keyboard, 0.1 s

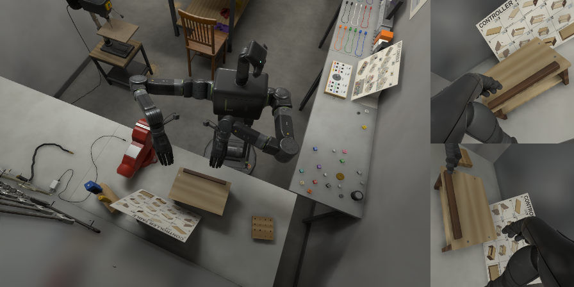R -255 1050 411, -16 98 -8, 44 0 -90, 96, tips 15 -9 124, 21 103 125, 4 103 125, -13 103 121, -28 101 104. L -8 1118 423, -7 100 2, 31 0 95, 96, tips 15 11 123, 21 -104 125, 4 -105 125, -13 -105 121, -28 -103 103. Base. Camera 1380, -1 91 41, 100 1 0

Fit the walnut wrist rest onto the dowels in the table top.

L> d5 r5 w5
